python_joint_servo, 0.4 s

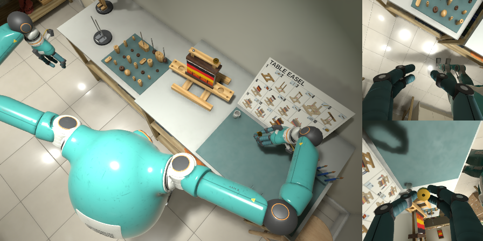R joints 93 128 -86 99 -39 76 15, 350 -500 183, 16 47 -87, -86 49 11, 19, tips 0 -18 145, 12 17 147, -12 17 146. L joints 80 121 -36 110 -59 104 -67, 341 441 302, 0 0 -100, 0 -100 0, 30, tips 0 25 146, 12 -23 147, -12 -23 147. Torso joints 417. Base. Camera -25 -278 1102, 33 13 -93, 32 -95 -2
right.servo_j([1.630, 2.236, -1.496, 1.725, -0.678, 1.320, 0.263])
right.gripper.move(0.019)
right.move_thumb(0.000, -0.018, 0.145)
right.move_index(0.012, 0.017, 0.147)
right.move_middle(-0.012, 0.017, 0.146)
left.servo_j([1.389, 2.114, -0.620, 1.923, -1.024, 1.807, -1.168])
left.gripper.move(0.030)
left.move_thumb(0.000, 0.025, 0.146)
left.move_index(0.012, -0.023, 0.147)
left.move_middle(-0.012, -0.023, 0.147)
torso.move(0.417)
base.move(0.000, 0.000, 0.000)

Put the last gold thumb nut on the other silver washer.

right.servo_j([1.741, 2.039, -1.365, 1.656, -0.719, 1.383, -0.293])
right.gripper.move(0.004)
right.move_thumb(0.000, -0.016, 0.144)
right.move_index(0.012, 0.015, 0.146)
right.move_middle(-0.012, 0.016, 0.146)
